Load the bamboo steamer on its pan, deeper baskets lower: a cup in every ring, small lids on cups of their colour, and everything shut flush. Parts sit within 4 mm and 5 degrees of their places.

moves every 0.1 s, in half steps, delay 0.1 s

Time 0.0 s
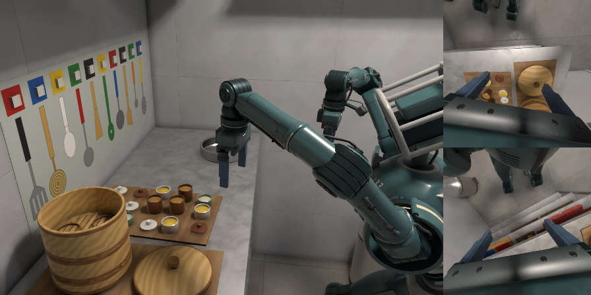C524 R586615503500600499458499409110e631574561 L508607445499600501459500409110e555575391

hold
R500496500 L500496500
R500488500e500488500 L500488500e500488500
R500476500e500476500 L500476500e500476500
R500466500e500464500 L500466500e500464500
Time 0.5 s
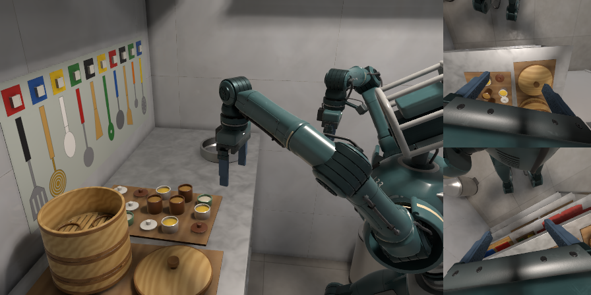C524 R586613503500600499458499409110e631573561 L508605445500600501459500409110e555575391

R500456500e500460500 L500456500e501460502
R500450500e499456498 L500450500e501456504
R500450500e499456498 L500450500e501456502
R500456500e500456500 L500456500e500456500
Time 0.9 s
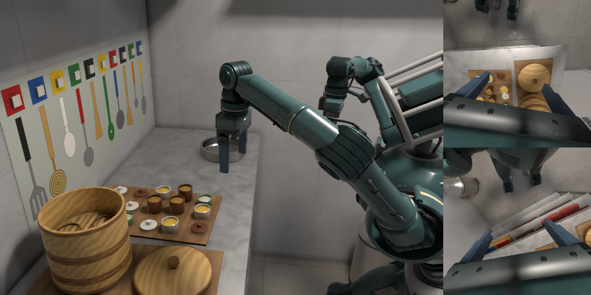C524 R586603503500600499458499409110e631565561 L508596445499600501459501409110e555566391

R500458500e500456500 L500458500e500458500
R500458500e500458500 L500458500e500458500
R500456500e500458500 L500456500e500458500
R500458500e500458500 L500458500e500458500
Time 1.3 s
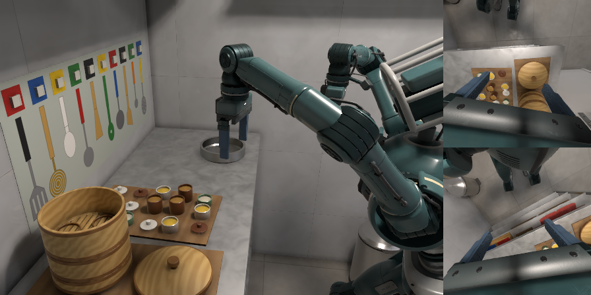C524 R586594503500600499458499409110e631556561 L508586445499600501459501409110e555557392

R500458500e500458500 L500460500e500458500
R500460500e500458500 L500462500e499458498
R500460500e500458500 L500460500e499458498
R500460500e500458500 L500458500e500458500
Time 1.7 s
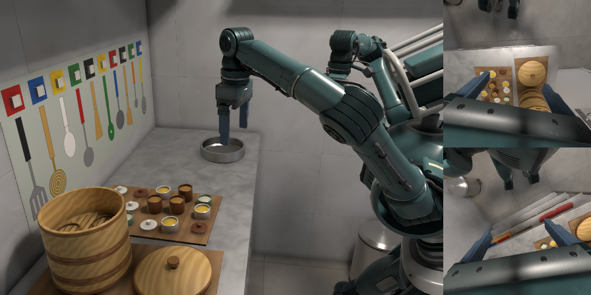C524 R586585503500600499458499409110e631547561 L508578445500600501459500409110e555549392

R500456500e500458500 L500456500e500458500
R500458500e500458500 L500458500e500458500
R500458500e500458500 L500458500e500458500
R500460500e500458500 L500460500e500458500
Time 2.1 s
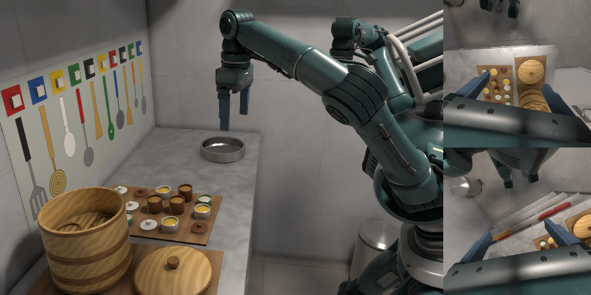C524 R586576503500600499458499409110e631538561 L508569445499600501459500409110e555540392

R500458500e500458500 L500458500e500458500
R500464500e499460502 L500464500e499460498
R500474500e499464504 L500474500e498464494
R500488500e501478502 L500488500e499478496
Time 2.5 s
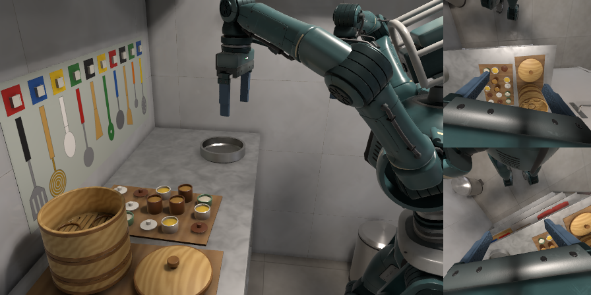C524 R586568503500600499458499409110e631529561 L508561445499600501459500409110e555531391

hold
hold
hold
hold
L499500496500500500460
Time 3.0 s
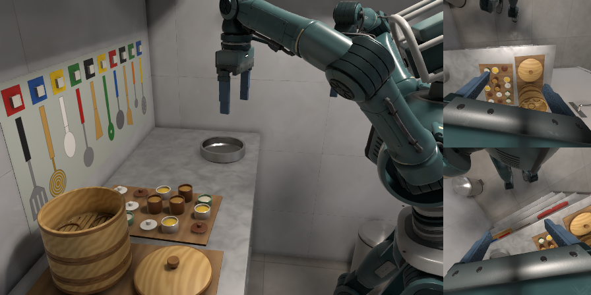C524 R586568503500600499458499409110e631527561 L508560445500600501459500409110e555528391

L496514478500500500460e492518475
L494530454500500500460e489530449
L490552422500500500460e491546424
L487568400500500500460e494562406
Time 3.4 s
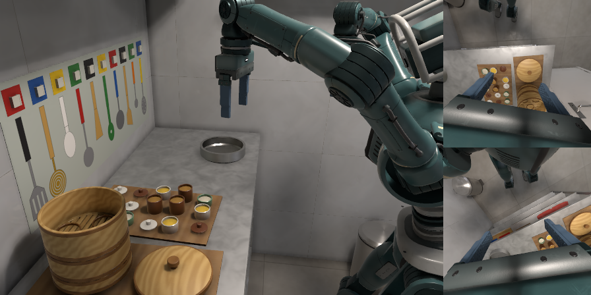C524 R586568503500600499458499409110e631526561 L507563440500600501459500409091e554531386

L485578388499500498460
L485578386499500498460
L487578388498500501463e513580416
L489572393498500501500
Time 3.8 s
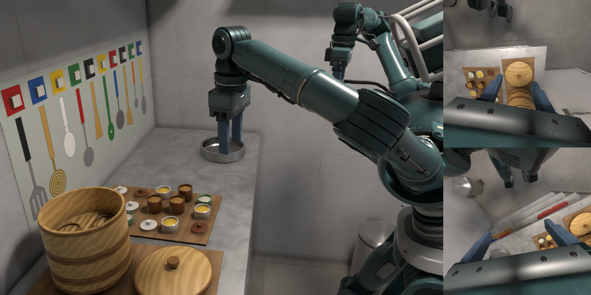C524 R586568503500600499458499409110e631526561 L504578418500600501459501409055e554545367

L491556416
L492538444
L495518474
L498506492
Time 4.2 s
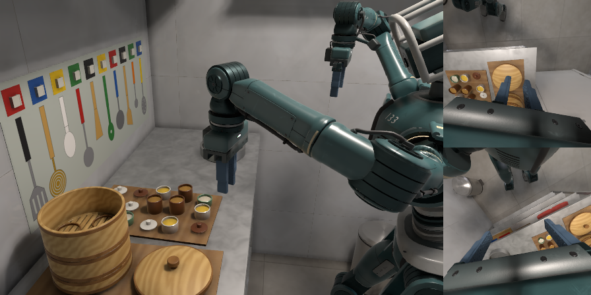C524 R586567502500600499458499409110e631526561 L502591400500600500459500409027e557558355

hold
hold
B502499499
B509495494
B519489488
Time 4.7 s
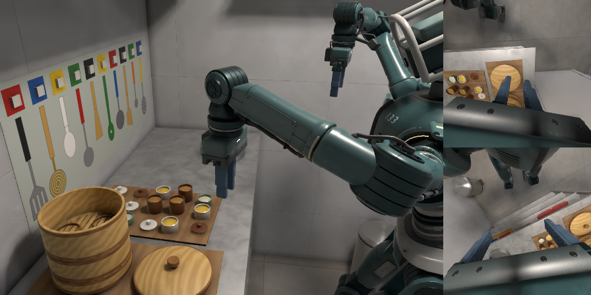C524 R586567503500600499458499409110e631526562 L501591399500600500459500409027e557559355

B529483481
B538478475
B546474470
B552470466
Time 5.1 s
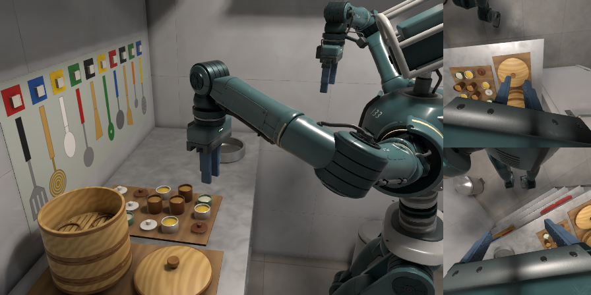C524 R582567513500600499454499411110e629526572 L493591413500600500455500411027e545559369

B556467463
B558465461
B558464461
B557465462
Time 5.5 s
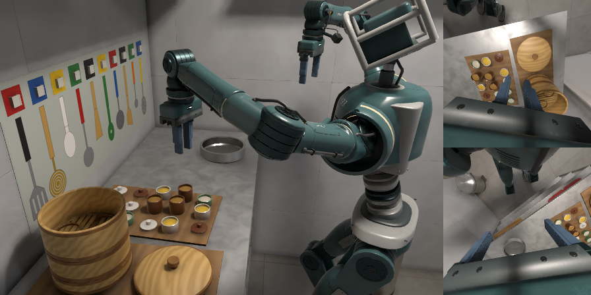C524 R574567540500600499446499416110e627526595 L475591449500600500446500416027e521559402

B555467463
B551470466
B545474470
B537479476
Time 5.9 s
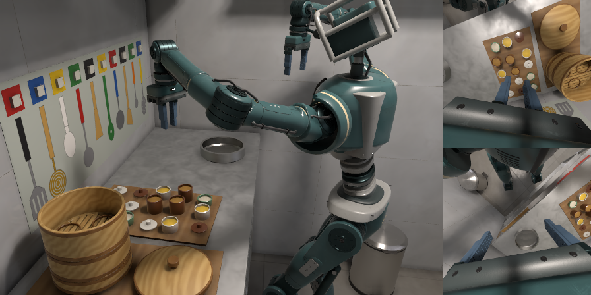C524 R568568570500600499437499423110e627526618 L460591491500600500437500422027e501559438

B528484481
B519489487
B509495494
hold
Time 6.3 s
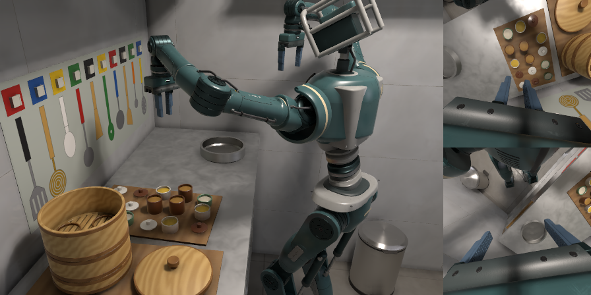C524 R566568590500600499431499427110e628526631 L453591519500600500432500427027e492559458

hold
hold
hold
hold
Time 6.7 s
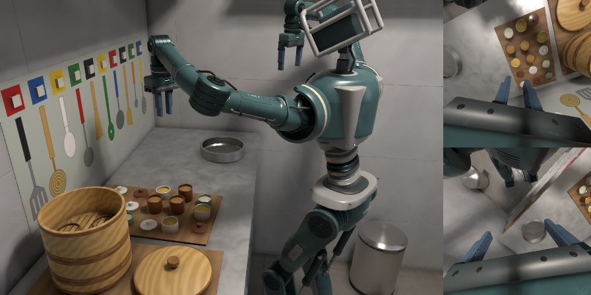C524 R566567589500600499431499427110e628526631 L453591518500600500432500427027e492559458

hold
hold
E506501
E526507
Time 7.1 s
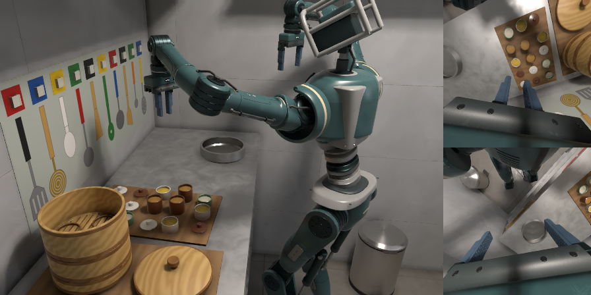C524 R566567590500600499431499427110e628526631 L453591519500600500432500427027e492559458

E555515
E578521
E582522
E562516
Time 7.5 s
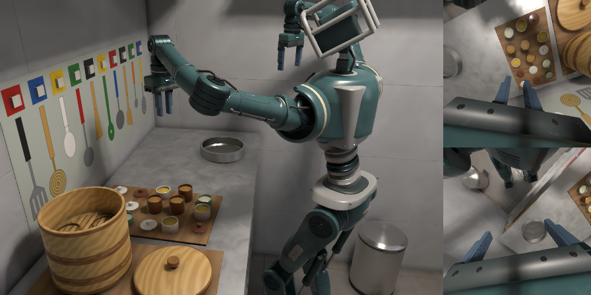C524 R566567590500600499431499427110e628526631 L453591519500600500432500427027e492559459

hold
hold
hold
hold
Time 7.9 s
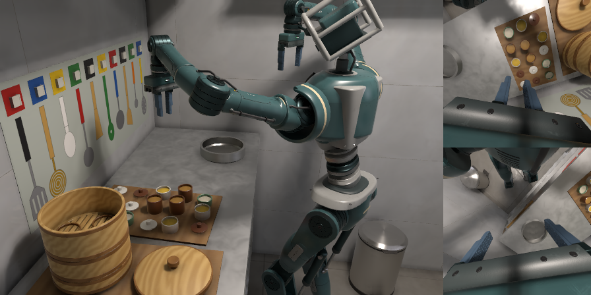C524 R566567590500600499431499427110e628526631 L453591519500600500432500427027e492559459

hold
hold
L497520486500490500500
L494540471500478500500
L492552459500466500500
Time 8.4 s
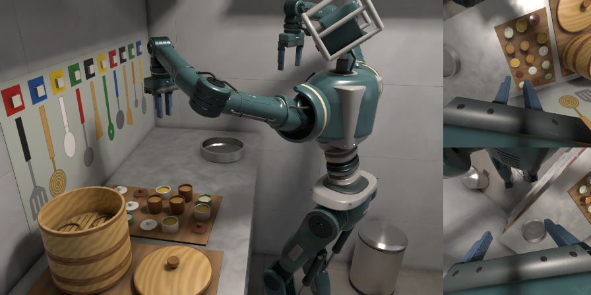C524 R566567590500600499431499427110e628526631 L453594517500600500435500424027e492560458

L492552457500460500500
L491552451500456500500
L489552441500454500500
L485554423500448500500
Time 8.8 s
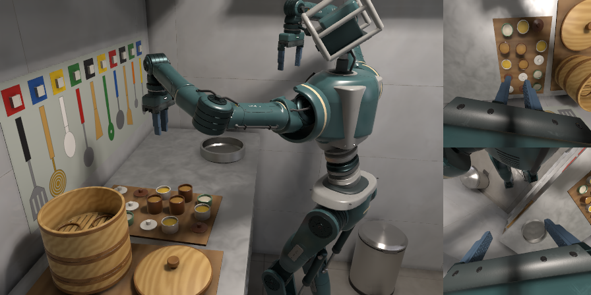C524 R566567590500600499431499427110e628526631 L451603509500600500456500410027e494569451

L482552406500442500500
L479542392498436500500
L478530384498432500500
L477514380498432500500e533548469
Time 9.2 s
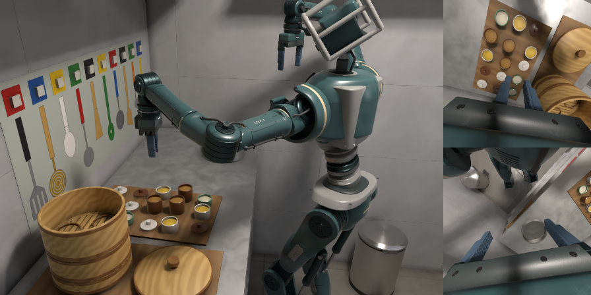C524 R566567590500600499431499427110e628526631 L447614490500600500496500400027e499583442

L476502376498432500500e532530474
L476494374498432500500e519518484
L474490377498432502500e516508487
L474488377498432502500e510494490
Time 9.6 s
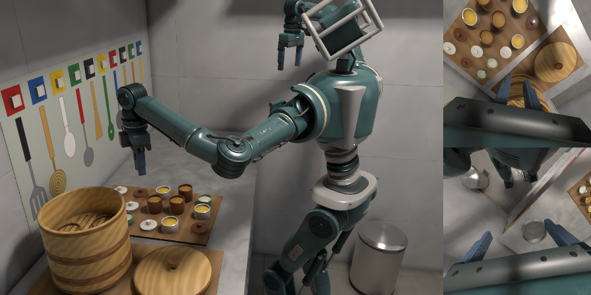C524 R566568590500600499431499427110e628526631 L442616461501600500550500413027e505591436

L475490379498434500500e502488498
L477496390498440500500
L480502408498448500500
L484508430498462500500
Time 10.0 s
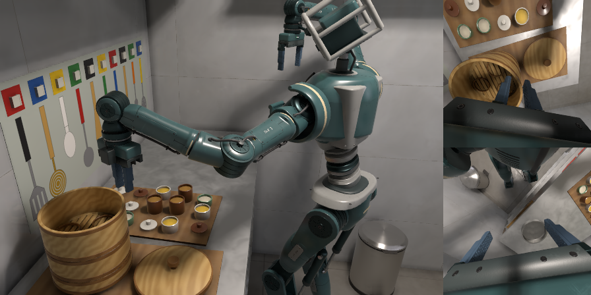C524 R566567590500600499431499427110e628526631 L437615437501600501583500445027e506589435

L485510446498476502500
L487512454498488502500
L490512457
L493508475
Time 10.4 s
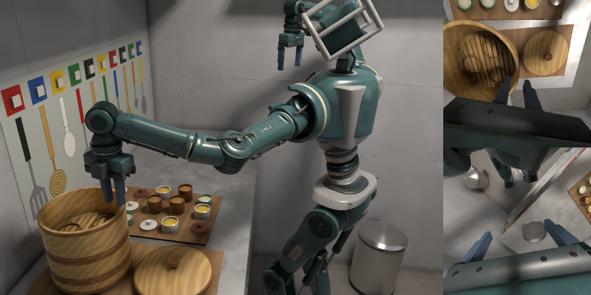C524 R566567590500600499431499427110e628526631 L435617426500600500591500459027e505588436

hold
L500500500
hold
hold
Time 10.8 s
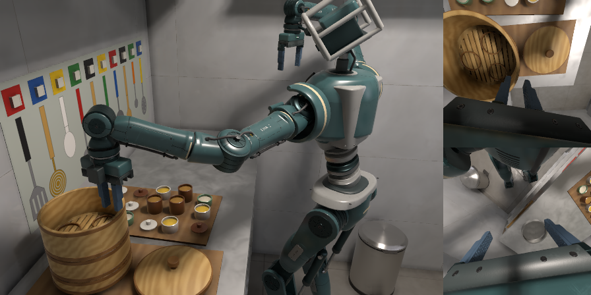C524 R566567590500600499431499427110e628526631 L434618424500600500591500459027e504587437

hold
L498518502
L498536502
L500552502
L500558502
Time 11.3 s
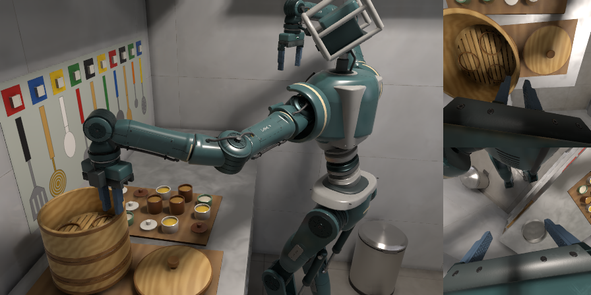C524 R566567590500600499431499427110e628526631 L434620424500600500591500459027e505588436

L500552500
L500538500500500500474e506512497
L500520500e502510500
L500508500
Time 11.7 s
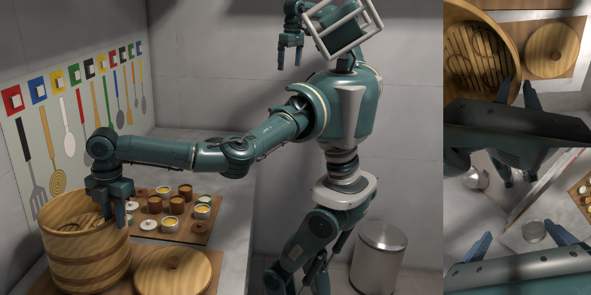C524 R566567590500600499431499427110e628526631 L434632424500600500591500459026e507590435

hold
hold
hold
hold
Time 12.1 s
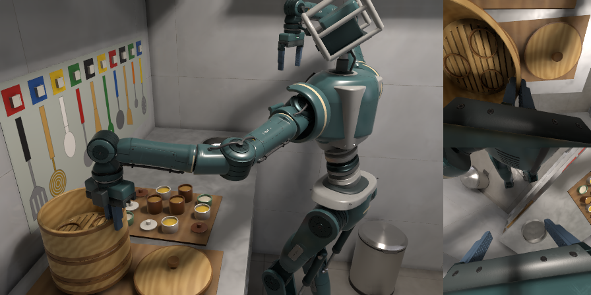C524 R566567590500600499431499427110e628526631 L434633424500600500591500459008e507591435

hold
L501480504
L504460509
L515454538
L531460567
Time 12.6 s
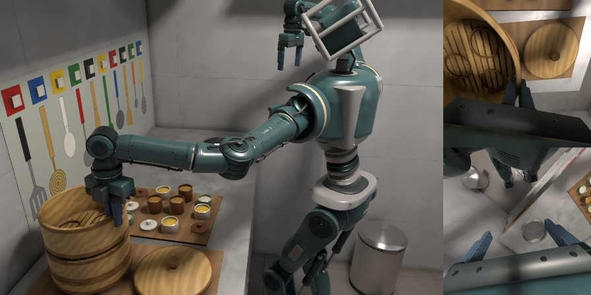C524 R566567590500600499431499427110e628526631 L434629425501600499591499459008e507590435

L545476595
L553488614e538510476
L558500623e538488474
L561504625e530474478
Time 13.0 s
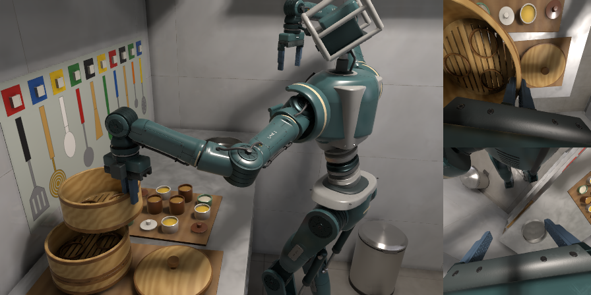C524 R566567590500600499431499427110e628526631 L443624442500600499591499459008e513593431

L561508625
L558510623
L558512623
L561512625
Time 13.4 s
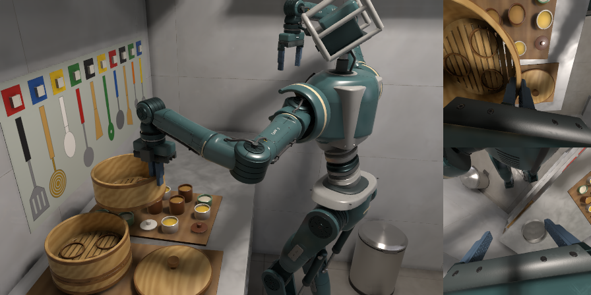C524 R566567590500600499431499427110e628526631 L455626468501600498591499459008e516589429

L561512625
L559514625
L558514623
L558514623
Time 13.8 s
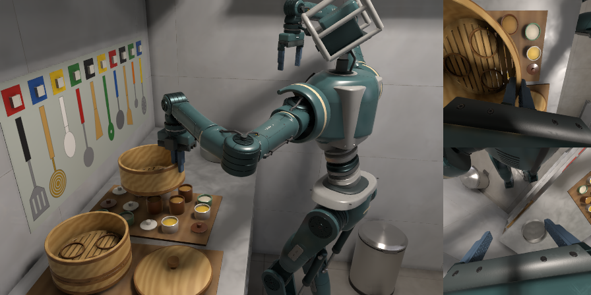C524 R566567590500600499431499427110e628526631 L467629493501600498591499459008e509586433

L558514623
L558514623
L558514623e433474586
L558514623e432470603
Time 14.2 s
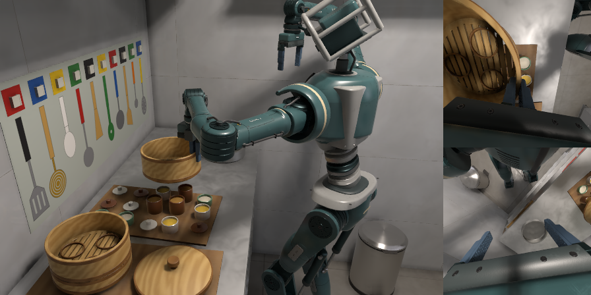C524 R566567590500600499431499427110e628526631 L479632518501600498591499459008e495583446

L558512621e438470614
L558514621e447478624
L556514622e458482628
L556514622e469490636
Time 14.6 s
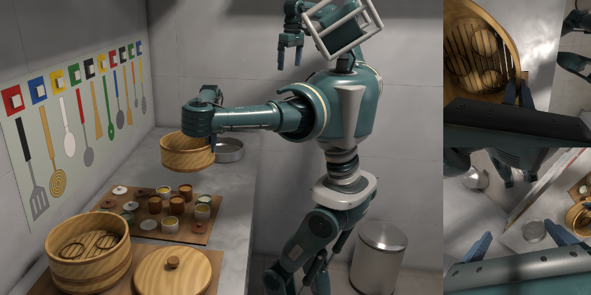C524 R566567590500600499431499427110e628526631 L492635543501600498591498459008e482577470

L558514621e481496636
L558514623e497494641
L556514622503500504500
L554512622
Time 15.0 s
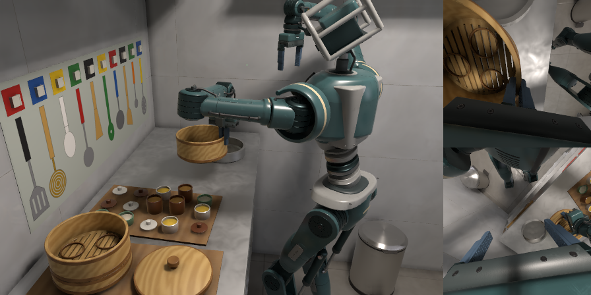C524 R566568590500600499431499427110e628526631 L504639568501600498591498459008e478576499

L556512622
L556514622
L553512618
L550510611
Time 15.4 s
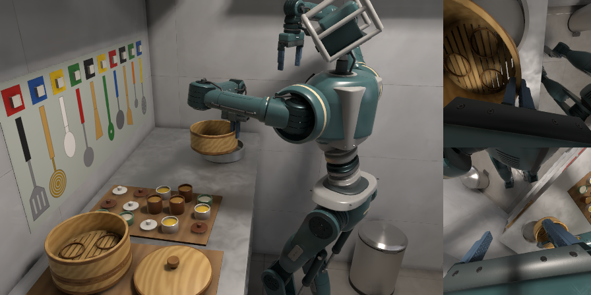C524 R566567590500600499431499427110e628527631 L516642594501600498591499459008e484577527

L537508585
L523504557
L510502529
L502500510502500502500
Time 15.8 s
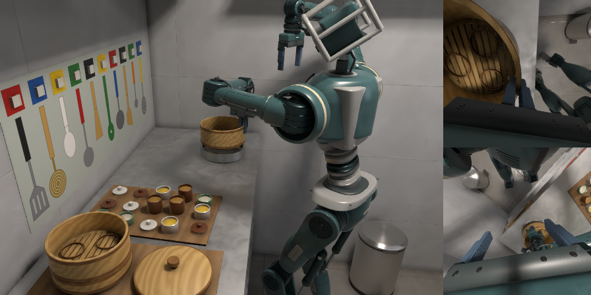C524 R566567590500600499431499427110e628527631 L525644612501600499591499459008e494580544

hold
hold
hold
L496514501501500504500
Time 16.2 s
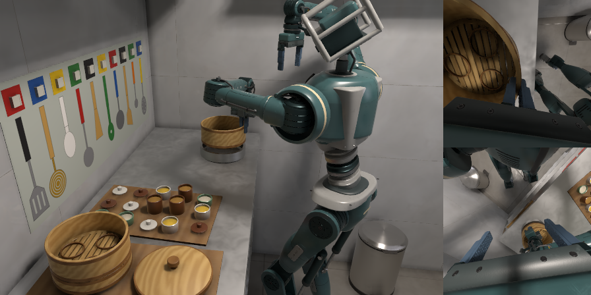C524 R566567590500600499431499427110e628527631 L525644613501600500591499459008e495580544

L494530499503500506500
L496534499
L498526498
L500514500500500502500
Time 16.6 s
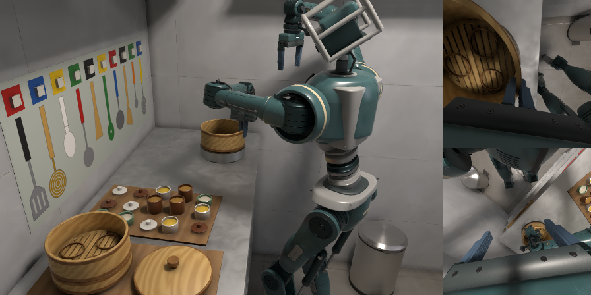C524 R566567590500600499431499427110e628527631 L524650613499600501591501459008e495583544

hold
hold
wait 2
L500502500500500500512
hold
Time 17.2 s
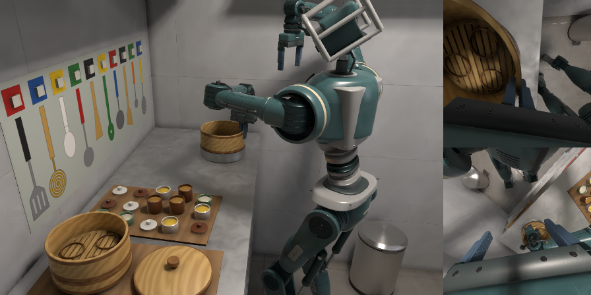C524 R566567590500600499431499427110e628527631 L524651613499600500591501459008e495584545

hold
hold
L500486500
L500464500
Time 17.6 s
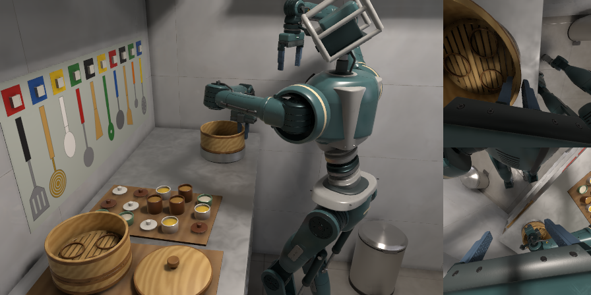C524 R566567590500600499431499427110e628527631 L524651613499600500591501459020e495584545

L498450498500500500540
L497450494500500500540
L486458480500502500540
L471468455500506500535e469474453
